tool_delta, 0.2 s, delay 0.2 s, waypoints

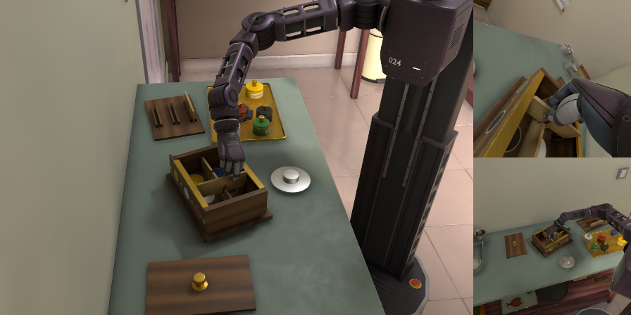R -5 814 946, -12 98 -15, 36 -9 -93, 1, tips 13 32 104, 20 44 106, 7 46 105, -8 30 54, -18 33 44. Base. Camera 914, 0 62 78, 100 -1 0

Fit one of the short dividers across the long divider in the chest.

R506497535500501502499t503522489i498492497m498491495r500500499l500500500 B500500500
